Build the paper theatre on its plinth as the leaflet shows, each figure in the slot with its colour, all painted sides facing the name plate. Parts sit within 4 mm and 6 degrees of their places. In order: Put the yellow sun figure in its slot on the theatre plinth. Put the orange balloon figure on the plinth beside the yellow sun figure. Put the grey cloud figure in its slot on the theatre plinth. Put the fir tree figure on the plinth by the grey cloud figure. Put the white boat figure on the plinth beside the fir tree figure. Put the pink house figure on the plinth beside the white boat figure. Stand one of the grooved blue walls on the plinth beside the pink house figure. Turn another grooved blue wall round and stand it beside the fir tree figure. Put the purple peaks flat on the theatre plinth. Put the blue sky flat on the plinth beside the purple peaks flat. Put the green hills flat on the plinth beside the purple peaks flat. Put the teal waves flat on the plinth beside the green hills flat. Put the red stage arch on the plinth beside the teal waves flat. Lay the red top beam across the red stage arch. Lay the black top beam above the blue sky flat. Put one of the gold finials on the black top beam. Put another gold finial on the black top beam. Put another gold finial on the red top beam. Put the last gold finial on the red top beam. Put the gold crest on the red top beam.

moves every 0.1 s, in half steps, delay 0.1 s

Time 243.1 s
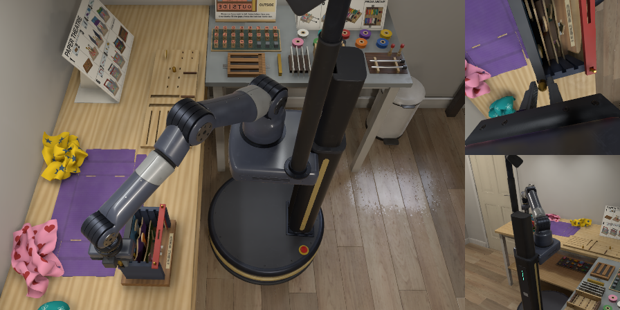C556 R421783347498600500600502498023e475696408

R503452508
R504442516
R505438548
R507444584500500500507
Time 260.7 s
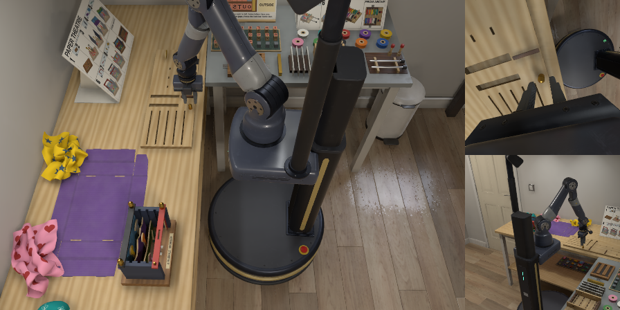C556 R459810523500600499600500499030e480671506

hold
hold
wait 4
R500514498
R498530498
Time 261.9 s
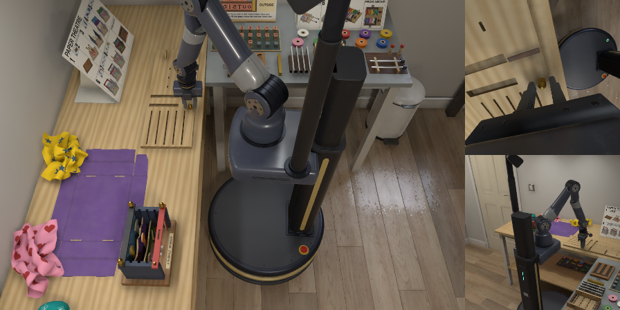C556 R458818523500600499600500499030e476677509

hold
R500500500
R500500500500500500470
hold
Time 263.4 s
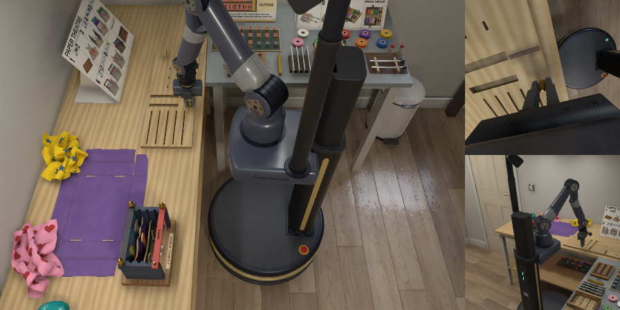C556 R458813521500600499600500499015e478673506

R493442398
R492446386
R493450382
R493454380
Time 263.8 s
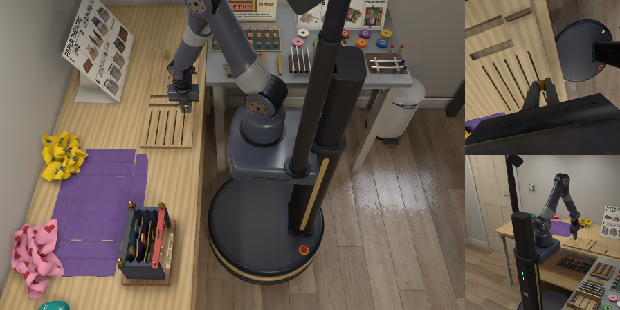C556 R456801501500600500600500499015e483663488

R491458380
R491460378498502502500
R493462380
R493464378496500500500
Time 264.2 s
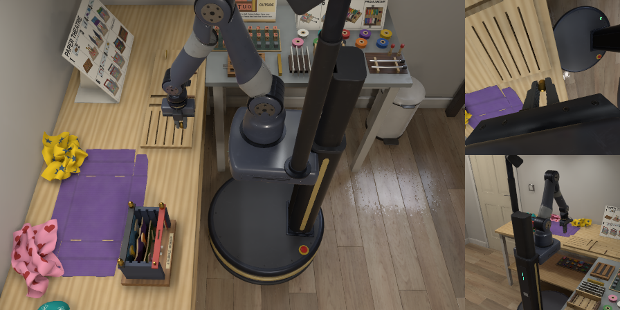C556 R454791475500600501600500499015e491656471

R491466378
R491466376
R493468378
R491470378
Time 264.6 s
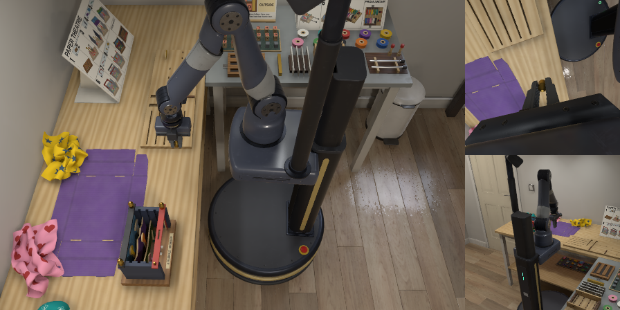C556 R453783448499600501600501499015e498654460

R491470374
R491472374
R491472374
R491476376
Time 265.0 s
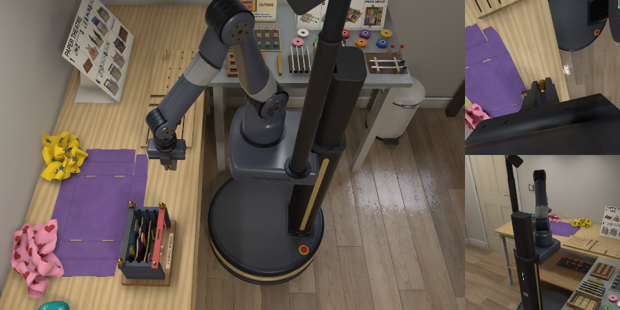C556 R451777421499600501600501499015e499655450

R493478374
R493480376
R491480374
R491486378
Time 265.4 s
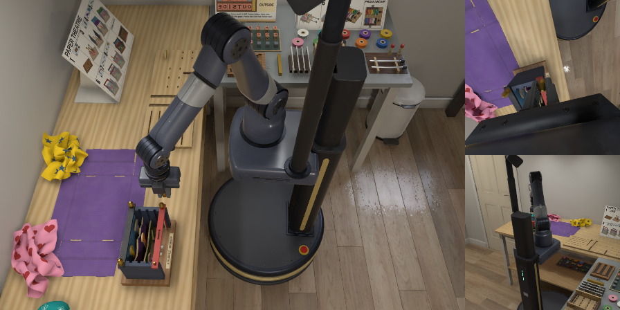C556 R449772393499600501600501499015e497659438

R491490376
R491496378
R491502382
R493518396500500502500
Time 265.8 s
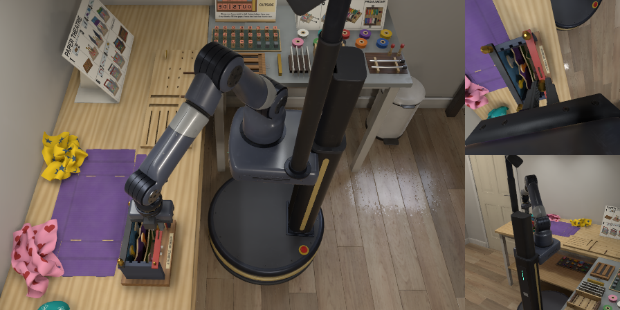C556 R446770365499600501600501499015e492668423

R495530418
R497534452
R498532484
R500524498
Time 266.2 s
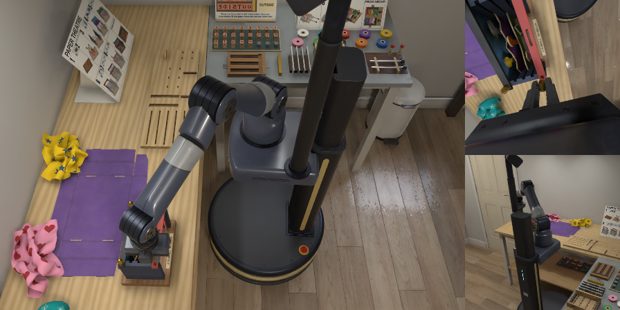C556 R445775347498600501600502498015e489680410

R500514502
R500506502
hold
hold
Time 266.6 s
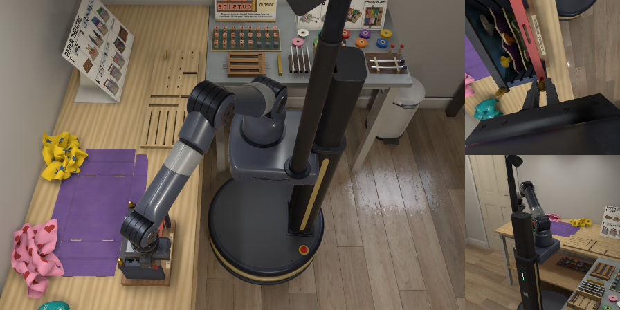C556 R445779347498600501600502499015e488682409

hold
hold
hold
R502498504
hold
R500498504
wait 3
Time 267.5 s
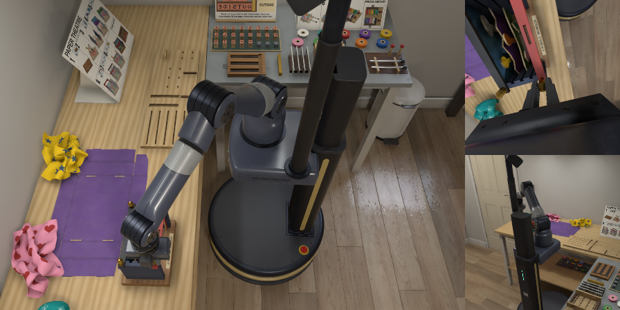C556 R445779347498600501600502499015e488682409

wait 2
R500500502
R498502502
R498506502
R500508502
R500508502
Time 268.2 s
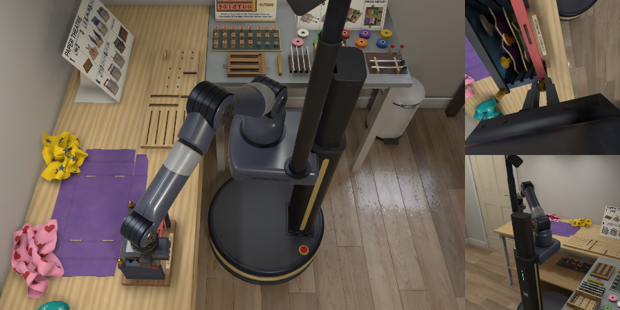C556 R444780347498600501600502499015e488682409

R500506502498500500500
R500506502
R502508502
R502508502
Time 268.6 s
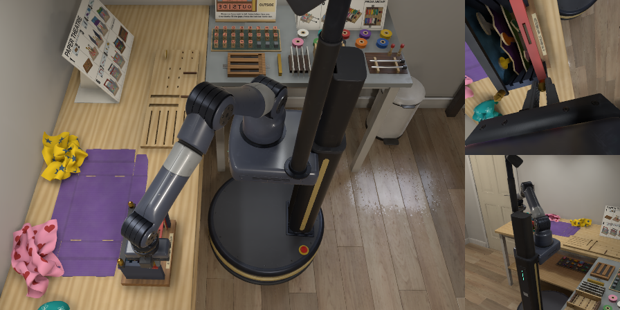C556 R444782347498600500600502499015e488683409

R500508502
R500506502
hold
hold
R502500502500500500510
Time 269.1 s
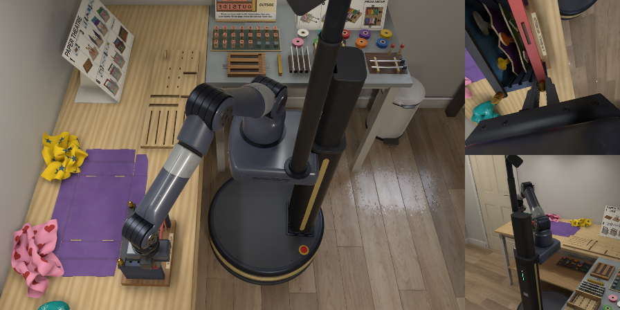C556 R444784347498600500600502499015e487683408

R502500502500500500508
hold
R500498502
hold
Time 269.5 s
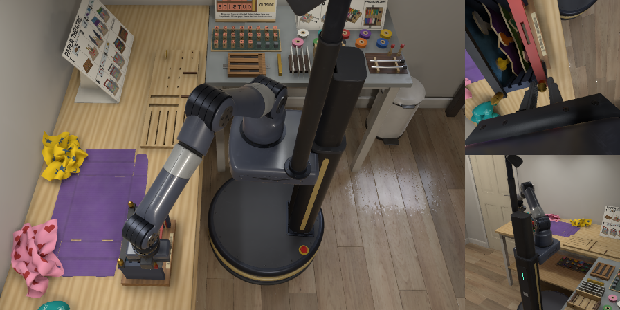C556 R445784347498600500600502499023e487684408

hold
R500484502
R502468502
R502450502
R501442506
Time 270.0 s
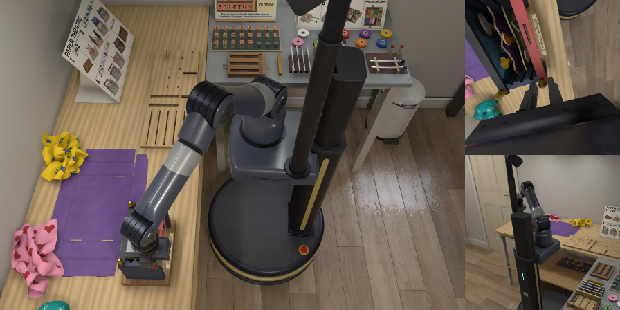C556 R445779347498600500600502499023e488682409

R499446528
R498458557500500500495
R495474589
R492486613
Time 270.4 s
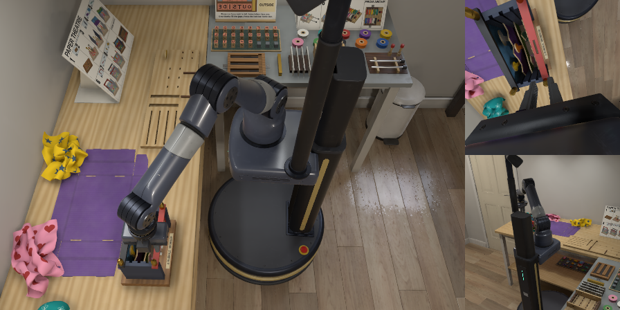C556 R444769355498600500600502499023e490675416

R490494628
R490498630
R492502630
R492504630
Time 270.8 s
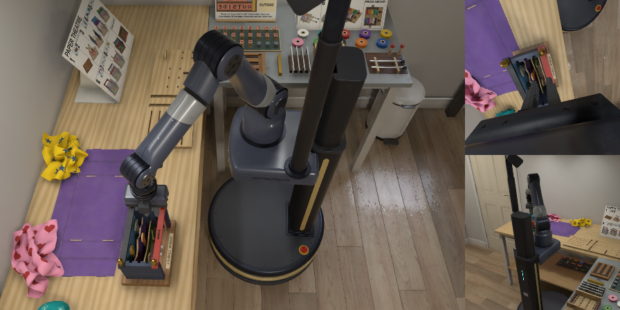C556 R442768383498600499600502499018e493664431

R492506630
R490508628
R490510628
R490510628
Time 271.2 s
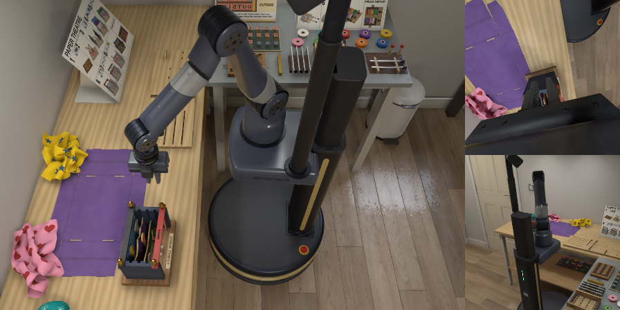C556 R440770411499600499600501499018e495657445

R492512630
R490512630
R490512630502500500500
R490514628
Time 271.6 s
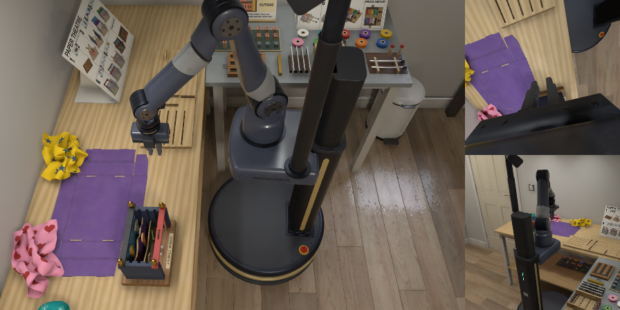C556 R438773439499600499600501499018e496655457

R490516628
R490516630
R488516630
R488516630
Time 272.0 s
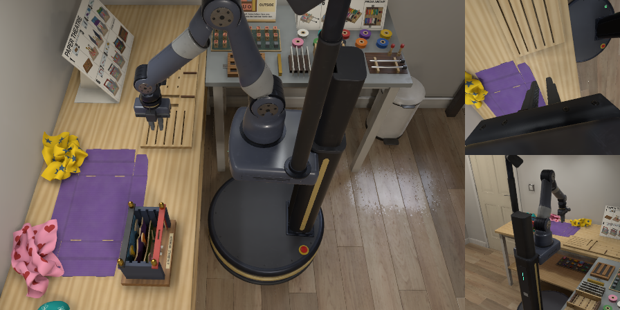C556 R436776467499600499600501499018e494655466

R488516628
R490518628
R490520628
R490520630
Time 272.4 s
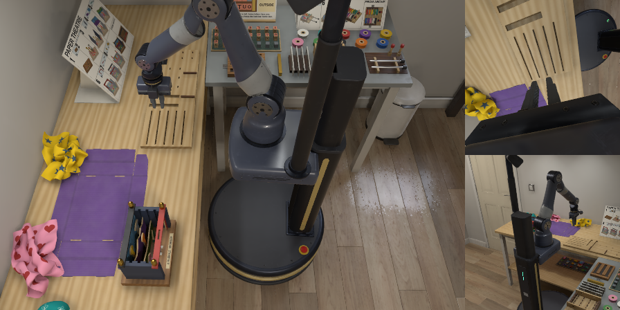C556 R434780495499600499600501499018e489658478

R488520630
R488522630
R490522628
R490522628
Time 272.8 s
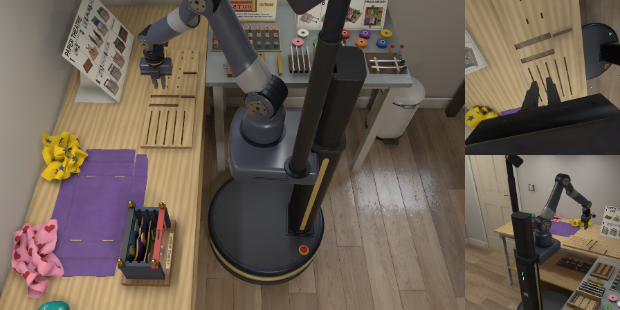C556 R432785523499600499600501499018e483664492

R490524628502500500500
R490524628
R490526628
R490528628502500500500
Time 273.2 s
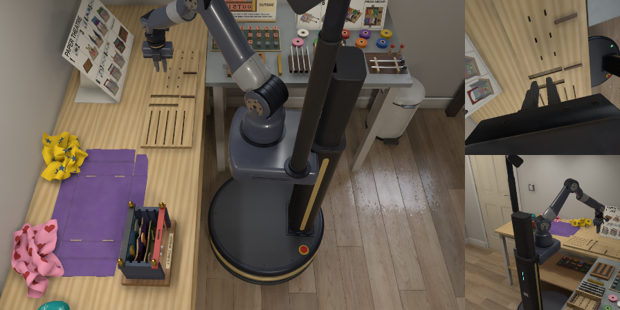C556 R430790551499600499600501499018e479674508

R489528624
R489530624502500500500
R491534624
R490536618
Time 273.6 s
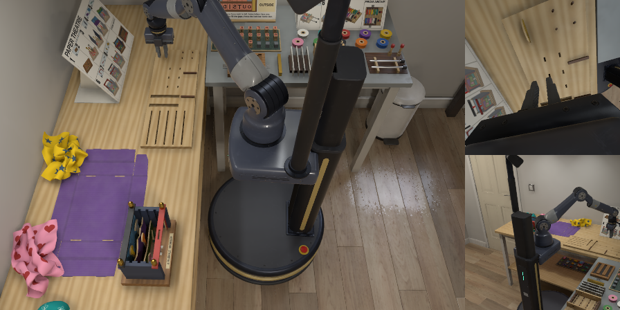C556 R427797579500600499600500499018e475690524

R491538604502500500500
R493542585
R496540555
R497532525
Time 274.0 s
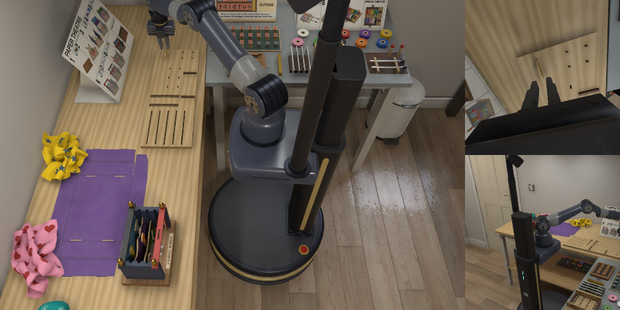C556 R426806600501600499600499499018e474714537

R499522506
R500514500
hold
hold
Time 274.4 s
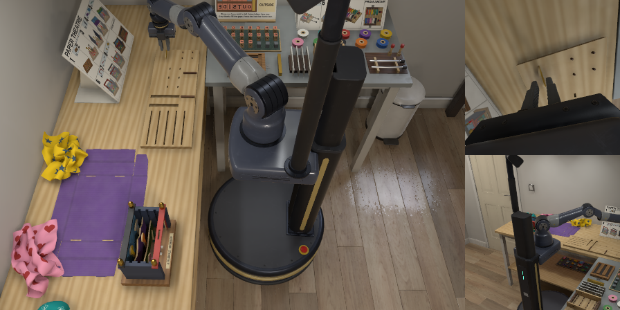C556 R426811602500600499600500499018e473721539

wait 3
R502498496
R501498494
hold
hold
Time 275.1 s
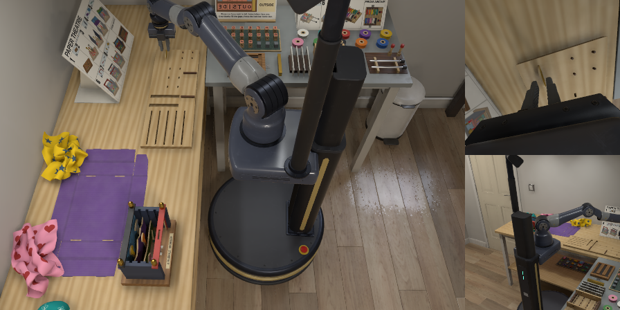C556 R426811601500600500600500499018e473721539

hold
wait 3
R502512500
R500526502
R500530502
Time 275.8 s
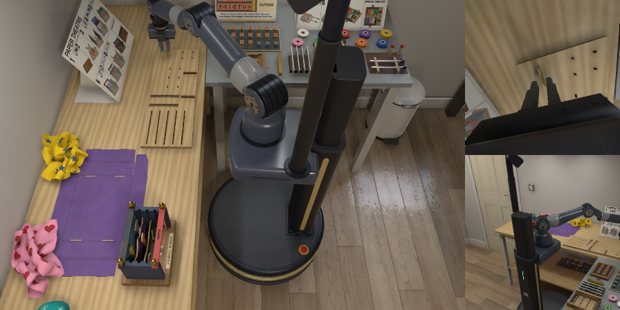C556 R426813601500600500600500499018e473721539

R502526500
R502518498
R502512498
hold
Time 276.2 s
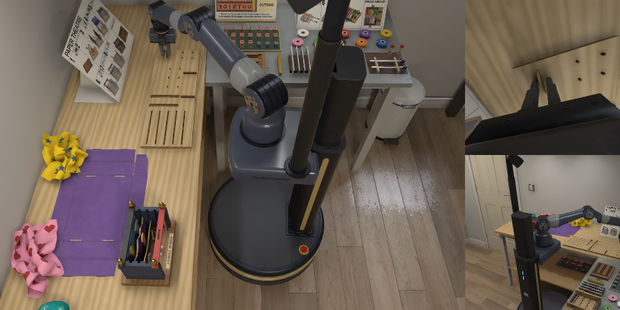C556 R426818602500600499600500499018e473726540

hold
R500498498500498500482
hold
R502498498500500500500
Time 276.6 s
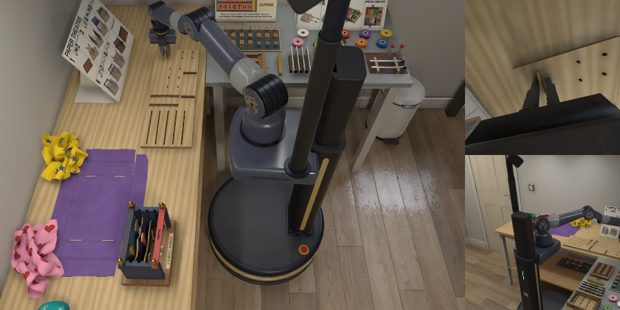C556 R425819602500600499600500500011e473727540

hold
R502498500
hold
hold
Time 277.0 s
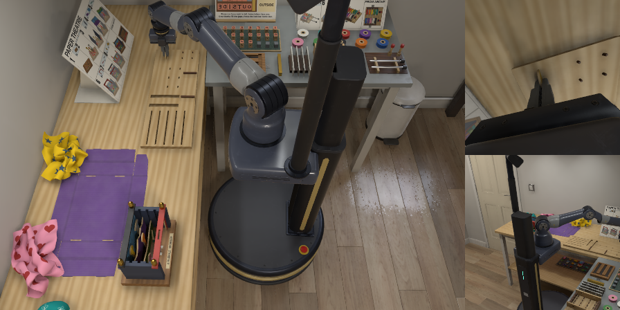C556 R426819602500600499600500499003e473727540

hold
R502482498
R501466494
R503456474
R506456445
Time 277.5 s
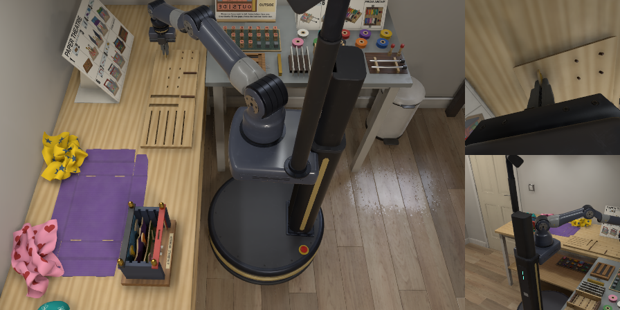C556 R426815601500600500600500499003e473724539

R509452413
R512454386
R513456374
R512458370
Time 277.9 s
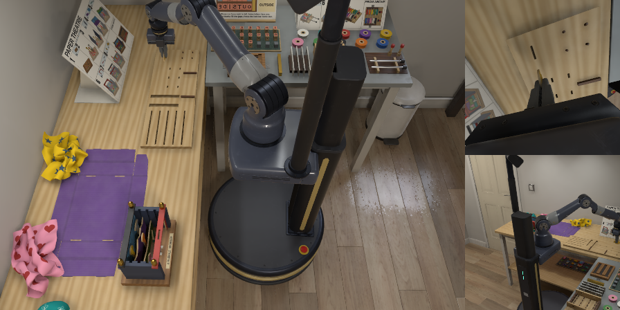C556 R427806584500600500600500499003e473701530

R512462370
R512466370
R512466370
R512468372498500500500
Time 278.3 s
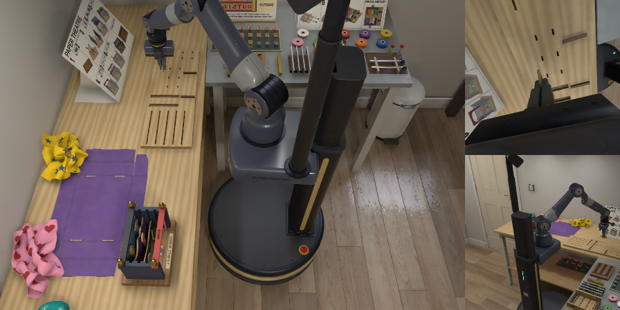C556 R429797556500600500600500499003e475681514

R512468370
R512470368
R512472370
R512472370498502500500
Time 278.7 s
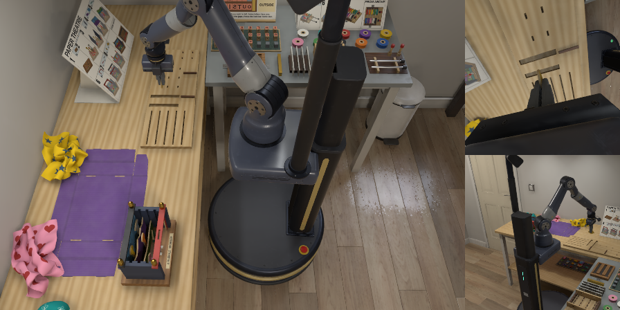C556 R432790528500600500600500499003e479668498

R510472370
R512472370
R512474370
R510474370
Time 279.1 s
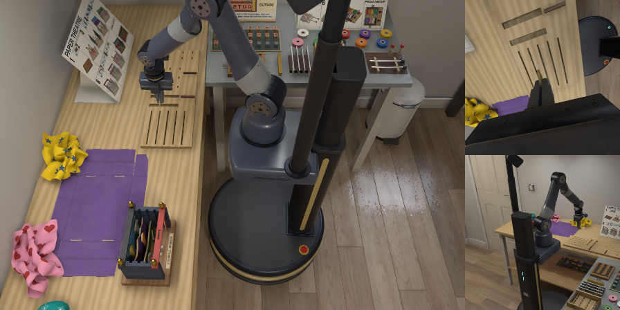C556 R434784499500600500600500498003e485660482

R510474370
R510476372498500500500
R510478370
R510478370
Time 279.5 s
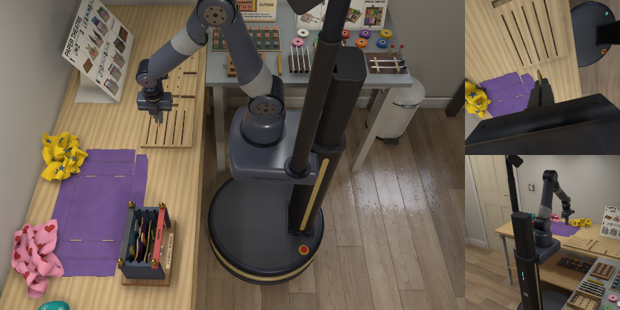C556 R437779470499600501600501498003e492656469

R510478368
R510480368
R510482368
R510482368
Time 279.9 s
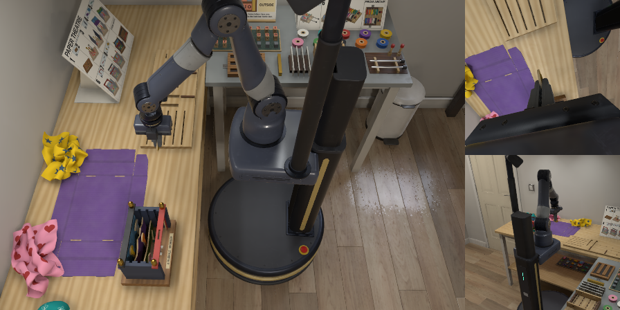C556 R439774442499600501600501498003e496655458

R510484370498500500500
R510486368
R510488366
R510492368
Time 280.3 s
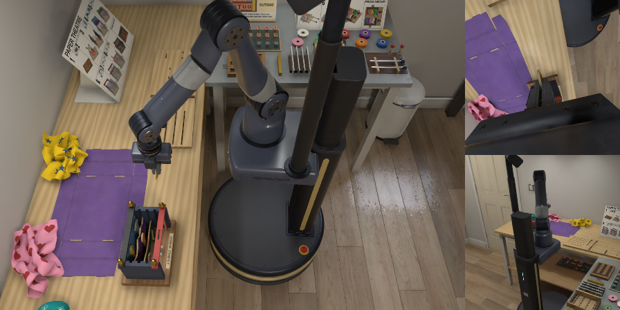C556 R442771413499600501600501498003e496657447

R510496366
R510502370
R510514382
R508526403
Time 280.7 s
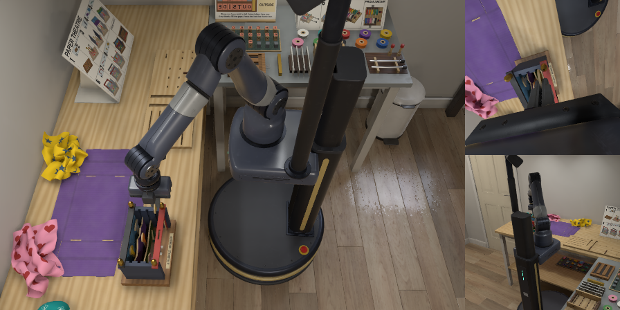C556 R444770384499600501600501498003e493663433

R506532439
R503534472
R499526492
R498514500
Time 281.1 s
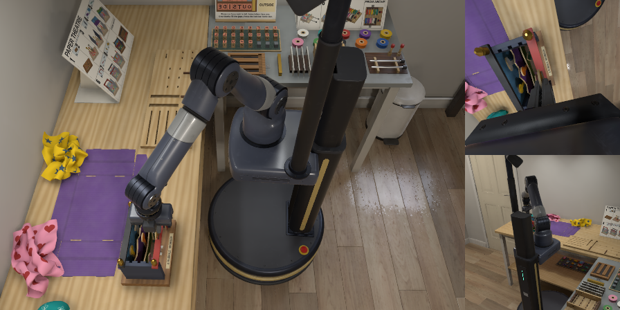C556 R445777369499600501600501498003e490670423

R500506502
hold
hold
R500498502
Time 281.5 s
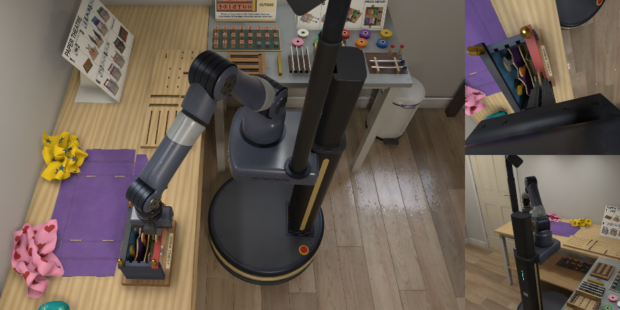C556 R445779369499600500600501498003e490671422

hold
hold
R500498504
R501500506
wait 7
R504502502
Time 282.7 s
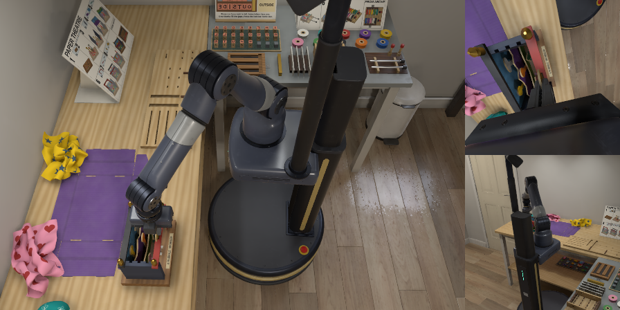C556 R445779370499600500600501498003e490671422

R504504502
R502506502
R500508502
R500508502
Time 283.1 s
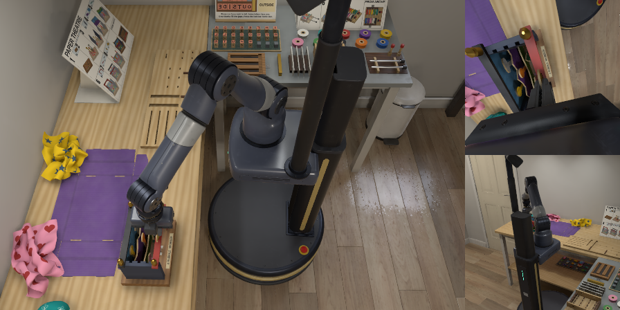C556 R445781369499600500600501498003e489671422

R502508502
R502508502
hold
R500500502
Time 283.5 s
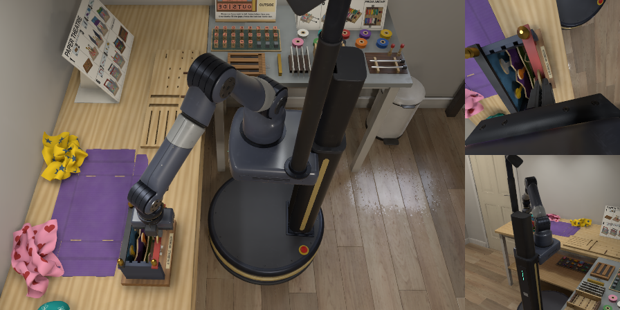C556 R445783369499600500600501498003e489672421

hold
hold
R500500502500500500510
R500500502500500500508
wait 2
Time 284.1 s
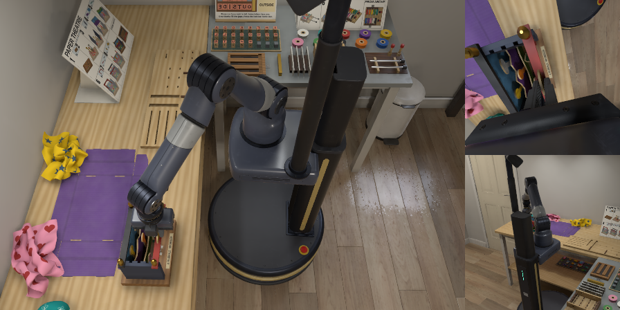C556 R445783369499600500600501498011e489672421

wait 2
R500484502
R500466504
R505444510
R514430517
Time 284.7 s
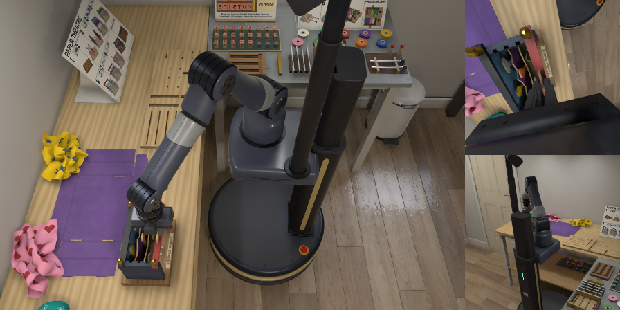C556 R445779370499600500600501498011e490670422

R535416541
R555418565500500500540
R564432576500500500540
R562456576502500500540
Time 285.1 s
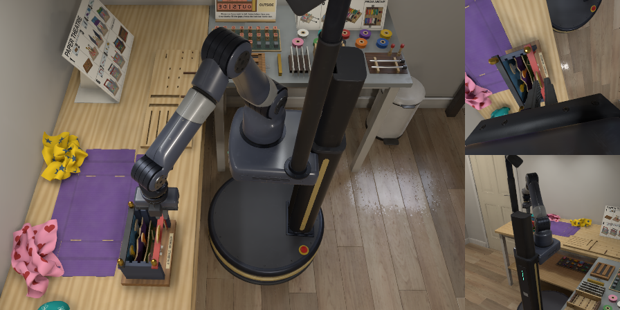C556 R452763378498600500600502498013e499660434

R546488557502500500538
R530510537
R514518517
R505514508
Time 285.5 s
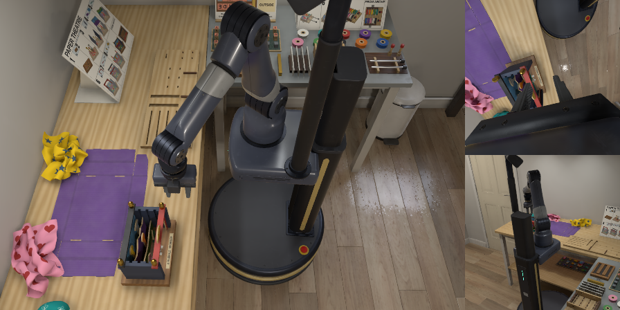C556 R462758390498600500600502498049e508654445

R502508504
hold
hold
hold
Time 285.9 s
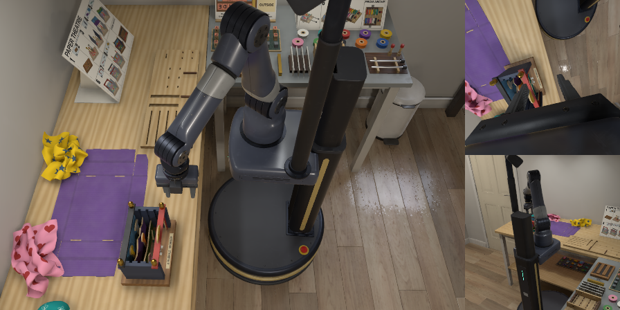C556 R463761390498600501600502498060e508654444

hold
hold
hold
hold
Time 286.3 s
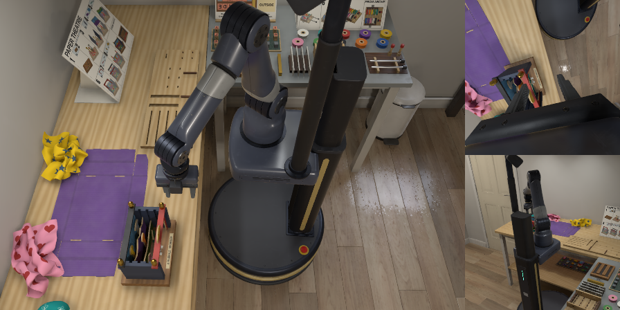C556 R463761390498600501600502498060e508654444

hold
hold
